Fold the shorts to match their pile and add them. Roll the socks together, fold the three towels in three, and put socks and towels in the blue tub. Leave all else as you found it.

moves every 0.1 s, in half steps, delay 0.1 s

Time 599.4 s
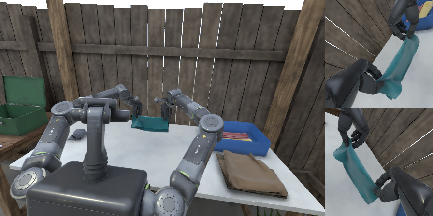C520 R503603483501600506466494594002t518538624i521556627m509554627r487547622l472549609e549571390 L456603489501600507444506418004t517463624i520443626m505446627r487452622l473451610e381573418

hold
hold
hold
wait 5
B500499500
B501495500
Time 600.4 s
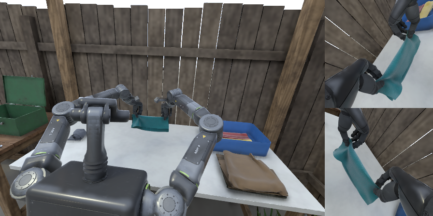C520 R503603483501600507466494594002t518538624i521556627m509554627r487547622l472549609e549571390 L456603489501600507444506417004t517463624i520443626m505446627r487452622l473451610e381573418

B502488500
B504481500
B505475500
B506469500
R503498499 B507462500
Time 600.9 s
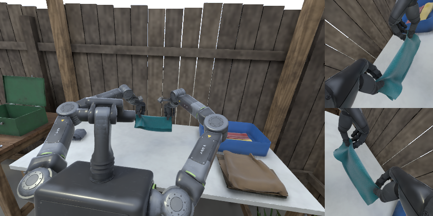C520 R511603483501600507466494594002t518538624i521556627m509554627r487547622l472549609e560571390 L465603489501600507444506418004t517463624i520443626m505446627r487452622l473451610e392574419

B508456500
B509452500
B510447500
B511442500
B512438500
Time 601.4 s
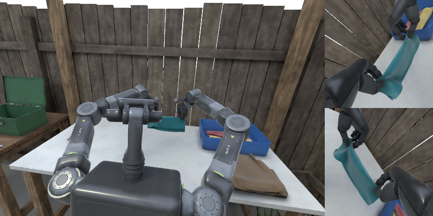C520 R533603485501600507466494594002t518538624i521556627m509554627r487547622l472549609e579571392 L487603490501600507444506417004t517463624i520443626m505446627r487452622l473451610e412574420

B513435500
B513432500
B514429501
B514428500
B514427500
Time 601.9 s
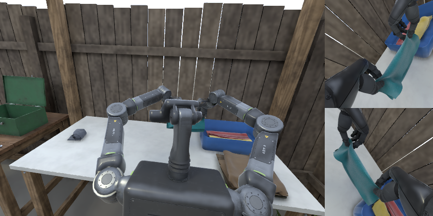C520 R572603487501600507466494594002t518538624i521556627m509554627r487547622l472549609e622571395 L525603493501600507444506417004t517463624i520443626m505446627r487452622l473451610e454573422

B514427500
B514427501
B514428500
B513428500
B513431500
